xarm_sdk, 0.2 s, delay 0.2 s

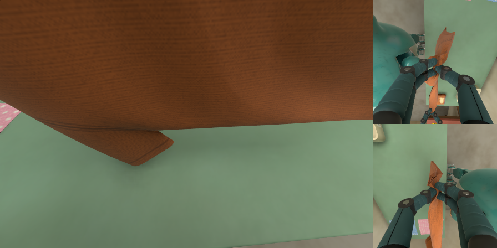R 280 -183 398, 0 0 -100, -100 -7 0, 0, tips 0 -5 146, 12 8 146, -12 9 147. L 257 117 471, 0 0 -100, 100 7 0, 0, tips 0 8 145, 12 -3 147, -12 -3 146. Base. Head 0 49. Camera 186 0 235, 66 0 -75, 0 -100 0
right.set_servo_cartesian([279.8, -182.6, 397.9, -179.9, -0.2, -85.8])
right.set_gripper_position(0)
right.move_thumb(0.0, -4.7, 145.7)
right.move_index(11.5, 8.0, 146.4)
right.move_middle(-11.5, 9.1, 146.5)
left.set_servo_cartesian([256.8, 116.9, 471.2, -179.9, 0.0, 94.1])
left.set_gripper_position(0)
left.move_thumb(0.0, 8.2, 144.9)
left.move_index(11.5, -2.8, 146.5)
left.move_middle(-11.5, -3.4, 145.9)
base.move(0.0, 0.0, 0.0)
head.move(0.1, 48.8)

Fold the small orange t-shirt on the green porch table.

right.set_servo_cartesian([261.2, -183.3, 396.4, -180.0, -0.2, -85.8])
right.move_thumb(0.0, 21.5, 129.2)
right.move_index(11.5, -12.0, 136.7)
right.move_middle(-11.5, -11.6, 136.7)
left.set_servo_cartesian([238.1, 115.2, 471.1, -179.8, 0.0, 94.1])
left.set_gripper_position(2)
left.move_thumb(0.0, -16.1, 130.3)
left.move_index(11.5, 17.4, 135.8)
left.move_middle(-11.5, 14.9, 136.4)
base.move(0.0, 0.2, 0.0)
